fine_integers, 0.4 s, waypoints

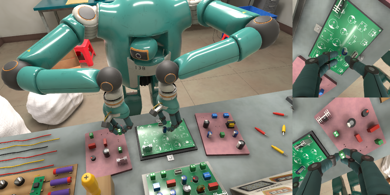R 395 -169 75, -1 -1 -100, -44 -90 2, 1, tips 0 -10 145, 12 12 147, -12 5 145. L 400 14 66, 4 4 -100, -86 -52 -5, 16, tips 0 17 145, 12 -16 146, -12 -17 147. Base. Camera 808 -127 594, -73 11 -67, 19 98 -4
39456,-16857,7528,30477,-6997,-179,126,0,-993,14494,1151,1153,14745,-1152,534,14523,39968,1419,6562,-26908,15201,-287,1620,0,1705,14493,1151,-1599,14626,-1152,-1652,14672,0,0,0

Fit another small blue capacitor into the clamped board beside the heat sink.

38467,-7601,7403,27082,-15340,-379,0,0,305,13895,1151,-456,14037,-1151,94,14339,42712,10620,7248,-29043,11022,-173,1801,0,1722,14494,1151,-1640,14624,-1151,-1693,14670,-1,6,0
